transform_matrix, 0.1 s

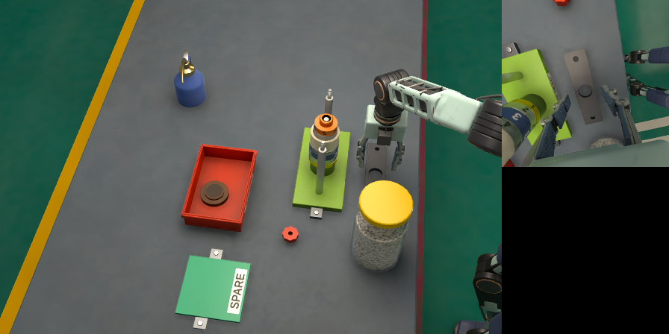R 486 -76 63, 0 0 -100, -99 -14 0, 72. Camera 444 967 1416, 21 -56 -80, -95 -30 -4
matrix: 0.139 -0.990 -0.003 0.486 -0.990 -0.139 -0.002 -0.076 0.002 0.003 -1.000 0.063; gripper: 0.072

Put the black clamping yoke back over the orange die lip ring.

matrix: 0.140 -0.990 -0.002 0.487 -0.990 -0.140 -0.002 -0.076 0.002 0.003 -1.000 0.062
